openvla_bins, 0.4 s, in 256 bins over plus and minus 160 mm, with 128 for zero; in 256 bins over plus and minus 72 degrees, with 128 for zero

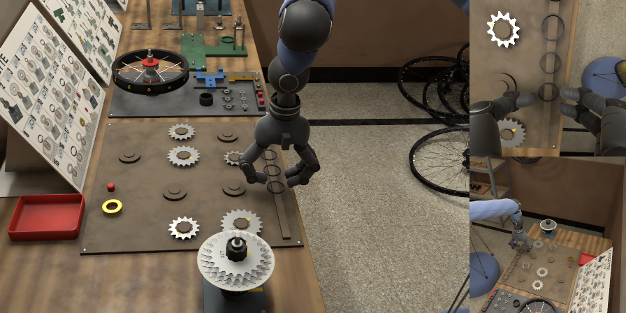R 91 53 1069, -3 79 62, 100 -3 9, 39, tips 0 -32 159, 15 30 160, -15 30 160. Base. Camera 728, 4 -78 -62

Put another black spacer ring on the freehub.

128 131 130 128 128 128 66 128 128 128 128 128 128 128 128 128 128 128 128
